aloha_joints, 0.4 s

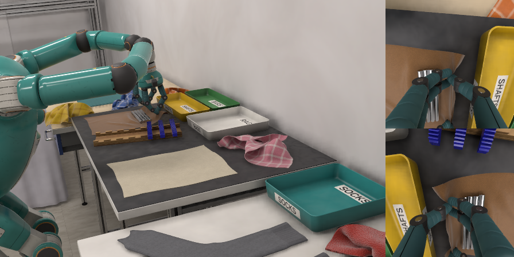R joints 116 50 -65 89 87 -97 -113, 575 -82 42, 10 -1 -99, -99 3 -10, 0, tips 0 -4 145, 12 4 147, -12 4 147. L joints 129 49 -84 87 98 -85 -116, 575 59 41, 10 0 -100, 99 -3 10, 0, tips 0 5 145, 12 -4 147, -12 -5 147. Torso joints 326. Base. Camera 115 -1749 498, 32 90 -30, 93 -36 -8
[2.245, 0.858, -1.466, 1.522, 1.712, -1.483, -2.027, 0.00, 0.000, 0.005, 0.145, 0.012, -0.004, 0.147, -0.012, -0.005, 0.147, 2.026, 0.865, -1.137, 1.561, 1.520, -1.695, -1.971, 0.00, 0.000, -0.004, 0.145, 0.012, 0.004, 0.147, -0.012, 0.004, 0.147, 0.326, 0.000, 0.000, 0.000]

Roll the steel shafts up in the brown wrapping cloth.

[2.252, 0.877, -1.467, 1.572, 1.684, -1.470, -1.985, 0.00, 0.000, -0.024, 0.125, 0.012, 0.021, 0.132, -0.012, 0.020, 0.133, 2.027, 0.881, -1.136, 1.605, 1.501, -1.689, -1.946, 0.00, 0.000, 0.025, 0.126, 0.012, -0.021, 0.133, -0.012, -0.020, 0.133, 0.326, 0.000, 0.000, 0.000]
